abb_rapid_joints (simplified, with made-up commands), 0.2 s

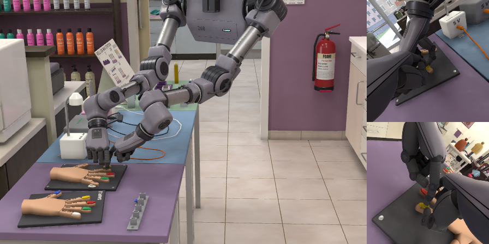R joints 42 -13 45 18 -57 -46, 662 -48 28, 3 5 -100, 69 72 5, 2, tips 15 33 109, 22 55 110, 5 45 63, -12 43 56, -28 40 50. L joints 39 -14 53 26 -69 -50, 623 15 43, -7 -16 -99, -58 81 -9, 0, tips 27 -83 88, 26 -110 121, 5 -41 64, -11 -37 59, -27 -37 55. Torso joints 498. Base. Camera 1857 1274 739, -74 -60 -30, -63 78 -2
T_ROB_R: MoveAbsJ [41.8,-13.2,44.6,18.4,-57.0,-46.0], v10, fine, tool0;
T_ROB_R: g_MoveTo 1.9;
T_ROB_R: Set_thumb [15.5,33.1,109.3];
T_ROB_R: Set_index [21.6,55.5,110.0];
T_ROB_R: Set_middle [5.0,44.6,63.1];
T_ROB_R: Set_ring [-11.8,42.8,55.6];
T_ROB_R: Set_little [-27.8,40.3,50.5];
T_ROB_L: MoveAbsJ [38.8,-13.8,52.6,26.3,-69.2,-49.9], v10, fine, tool0;
T_ROB_L: g_MoveTo 0.0;
T_ROB_L: Set_thumb [26.8,-83.3,87.7];
T_ROB_L: Set_index [26.5,-110.1,121.1];
T_ROB_L: Set_middle [5.0,-40.6,63.6];
T_ROB_L: Set_ring [-11.2,-37.5,58.9];
T_ROB_L: Set_little [-26.9,-36.6,54.8];
Set_torso [498.2];
Set_base [0.0,0.0,0.0];

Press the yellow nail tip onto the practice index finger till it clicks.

T_ROB_R: MoveAbsJ [42.0,-13.2,44.0,18.5,-56.6,-46.2], v20, fine, tool0;
T_ROB_R: g_MoveTo 0.4;
T_ROB_R: Set_thumb [17.3,42.8,104.7];
T_ROB_R: Set_index [20.6,46.5,104.2];
T_ROB_R: Set_middle [5.0,44.6,63.7];
T_ROB_R: Set_ring [-11.7,42.8,56.2];
T_ROB_R: Set_little [-27.7,40.3,50.9];
T_ROB_L: MoveAbsJ [39.3,-13.8,51.4,26.6,-68.6,-50.2], v30, fine, tool0;
T_ROB_L: Set_thumb [26.9,-83.1,87.6];
T_ROB_L: Set_index [26.6,-110.7,121.3];
T_ROB_L: Set_middle [5.0,-40.0,64.0];
T_ROB_L: Set_ring [-11.1,-37.5,58.8];
T_ROB_L: Set_little [-26.7,-36.6,54.8];
Set_base [0.0,-0.1,0.0];
